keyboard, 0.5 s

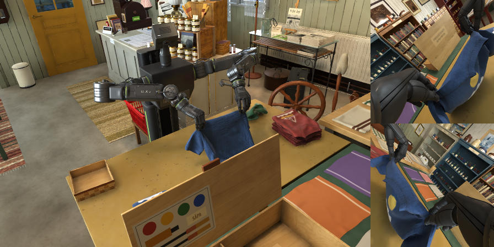R 22 662 1064, 22 97 -13, 83 -25 -49, 0, tips 15 35 106, 18 46 107, 4 42 105, -11 38 102, -24 39 92. L 219 665 1187, 3 97 -25, -13 26 96, 0, tips 13 -35 106, 18 -47 107, 3 -45 106, -10 -38 103, -23 -40 92. Base. Camera 888, -4 52 86, 100 8 0

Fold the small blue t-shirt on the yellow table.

R> d18 r62 s30 k3 l6 L> d19 r60 s32 k7 l1
